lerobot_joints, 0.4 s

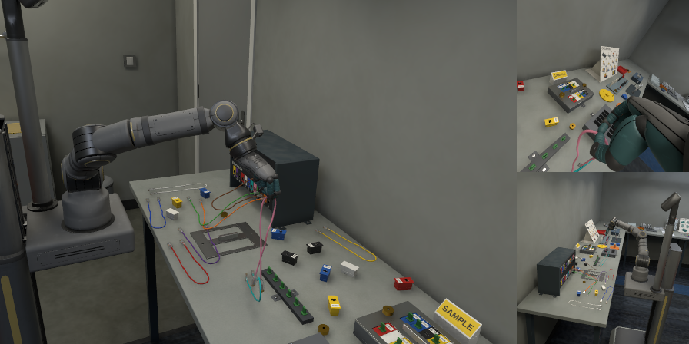R joints 94 57 92 70 95 -73 -113, 427 -444 307, 25 4 -97, 16 -99 0, 0, tips 15 31 90, 16 43 92, 5 38 53. Torso joints 586. Base. Camera -6 -1192 706, 44 82 -36, 89 -45 5
{"j1.pos": 93.8, "j2.pos": 56.6, "j3.pos": 91.7, "j4.pos": 70.0, "j5.pos": 94.7, "j6.pos": -72.7, "j7.pos": -112.8, "grip.pos": 0, "thumb_x.pos": 14.6, "thumb_y.pos": 31.0, "thumb_z.pos": 90.4, "index_x.pos": 15.9, "index_y.pos": 42.8, "index_z.pos": 92.2, "middle_x.pos": 5.4, "middle_y.pos": 38.1, "middle_z.pos": 52.6, "t1.pos": 585.7, "forward.pos": 0.0, "left.pos": 0.0, "turn_left.pos": 0.0}

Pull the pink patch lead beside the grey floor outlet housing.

{"j1.pos": 90.1, "j2.pos": 62.0, "j3.pos": 87.3, "j4.pos": 68.1, "j5.pos": 90.2, "j6.pos": -68.5, "j7.pos": -111.6, "grip.pos": 0, "thumb_x.pos": 15.8, "thumb_y.pos": 39.2, "thumb_z.pos": 86.4, "index_x.pos": 18.2, "index_y.pos": 34.5, "index_z.pos": 86.1, "middle_x.pos": 5.4, "middle_y.pos": 38.2, "middle_z.pos": 52.6, "t1.pos": 585.4, "forward.pos": 0.0, "left.pos": -0.2, "turn_left.pos": 0.0}
